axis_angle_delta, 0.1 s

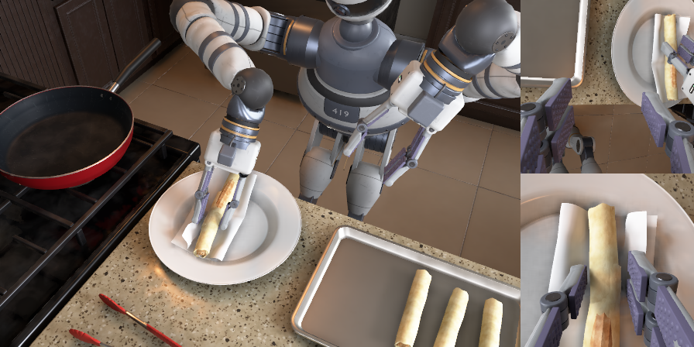R 581 -70 950, 57 -6 -82, 20 -96 21, 35. L 493 167 1113, 26 -39 -89, 11 -90 42, 60. Camera 1048 256 1606, -64 -32 -70, -45 89 0

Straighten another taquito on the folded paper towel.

right position: 0.1 0.0 0.0; rotation: -0.42 -0.84 -0.36 0.3; gripper: 2.5
left position: 0.0 0.0 0.0
